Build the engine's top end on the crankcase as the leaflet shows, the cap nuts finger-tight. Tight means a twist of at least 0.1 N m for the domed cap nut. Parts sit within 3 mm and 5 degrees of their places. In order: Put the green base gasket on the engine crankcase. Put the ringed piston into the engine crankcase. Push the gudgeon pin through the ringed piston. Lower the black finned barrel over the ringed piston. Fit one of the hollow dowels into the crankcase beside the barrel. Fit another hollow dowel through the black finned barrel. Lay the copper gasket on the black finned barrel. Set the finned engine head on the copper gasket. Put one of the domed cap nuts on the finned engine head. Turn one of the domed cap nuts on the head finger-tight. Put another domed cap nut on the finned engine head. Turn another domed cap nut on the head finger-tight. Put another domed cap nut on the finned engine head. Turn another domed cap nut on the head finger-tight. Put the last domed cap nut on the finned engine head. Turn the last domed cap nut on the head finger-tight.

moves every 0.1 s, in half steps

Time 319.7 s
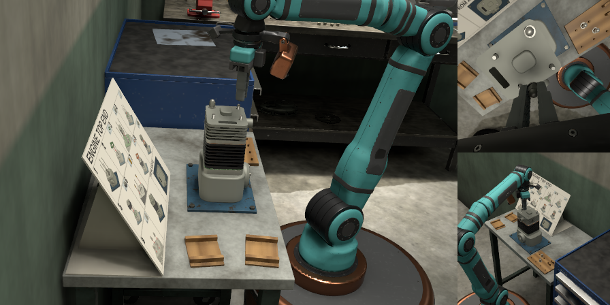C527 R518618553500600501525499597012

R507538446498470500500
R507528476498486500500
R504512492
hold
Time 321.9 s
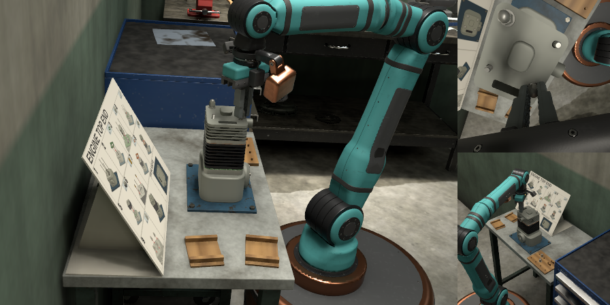C527 R518625548501600500580500561012

R502500500500632500500
R502500500500632500500
R502500500500632500500
R502500500500632500500
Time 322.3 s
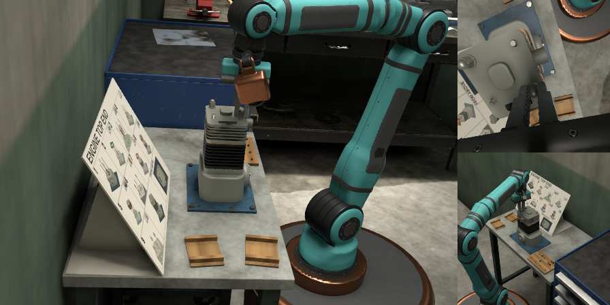C527 R518625548500600500598500483012

R502500500500632500500
R502500500500634500500
R502500500500634500500
R502500500500634500500
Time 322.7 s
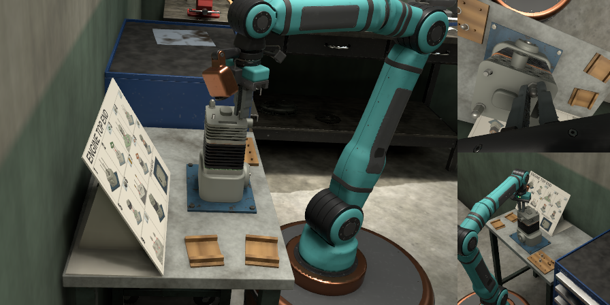C527 R518625548500600500553500415012

R502500500500632500500
R504500500500632502500
R504500500500632502500
R504500500500632500500
